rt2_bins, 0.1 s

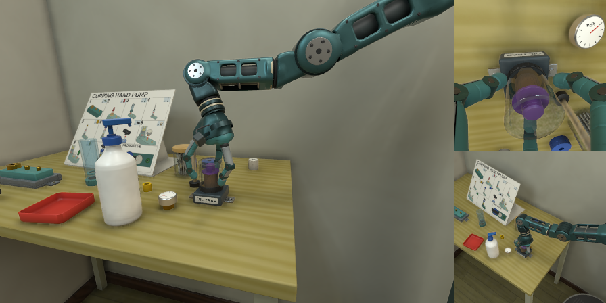R 595 171 73, 17 -7 -98, 90 -39 18, 67, tips 0 -42 152, 36 21 152, -36 21 152. Base. Camera 348 629 261, 38 -89 -24, -92 -39 -2

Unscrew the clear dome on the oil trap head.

0 128 128 128 128 128 88 140 128 128 128 128 128 128 128 128 128 128 128 128
